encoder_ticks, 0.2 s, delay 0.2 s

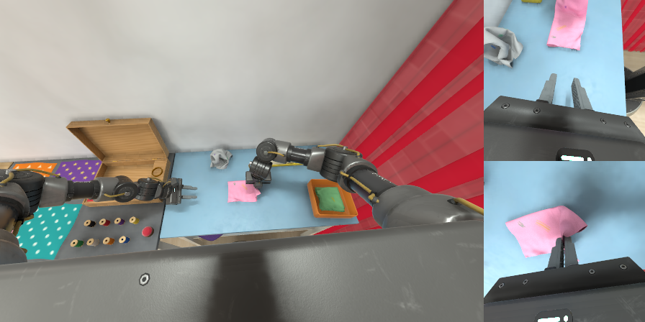R joints 50 16 -81 84 -78 -43 154, 456 -107 94, 12 0 -99, -6 -100 -1, 4. L joints 60 47 -120 93 -2 9 31, 431 198 105, 14 -71 -69, -98 1 -21, 30. Torso joints 916. Base. Head -5 57. Camera 120 -6 838, 54 -5 -84, -9 -100 0
2622,2230,1126,3007,1165,1559,3795,4,2729,2582,685,3105,2021,2149,2401,30,916,0,0,2048,1992,2697

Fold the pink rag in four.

2669,2185,1058,2991,1164,1593,3859,0,2729,2582,685,3106,2021,2148,2401,30,916,0,0,2048,1994,2697
